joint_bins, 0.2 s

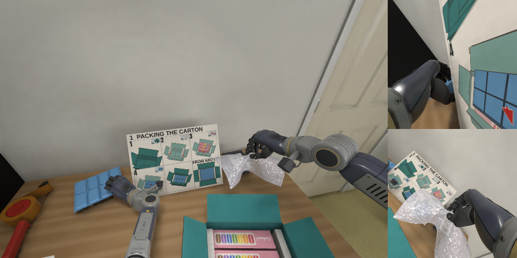R joints 89 83 -81 112 85 -39 3, 505 -301 298, 38 15 -91, 86 31 41, 0, tips 17 40 124, 22 56 127, 3 53 126, -12 47 122, -28 49 110. L joints -36 37 43 42 -121 -54 107, 670 226 46, 50 54 -68, -47 -49 -74, 41, tips 15 -18 124, 21 -73 125, 4 -74 125, -12 -74 122, -28 -75 109. Torso joints 603. Base. Head -11 33. Camera 121 -20 684, 82 -16 -55, -20 -98 0

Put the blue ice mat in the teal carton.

128 128 128 128 128 128 128 0 128 128 128 128 128 128 128 128 128 128 128 128 128 128 128 131 128 124 126 123 125 133 102 129 129 128 128 130 128 128 130 128 128 131 128 128 127 128 128 128 128 128 128 128
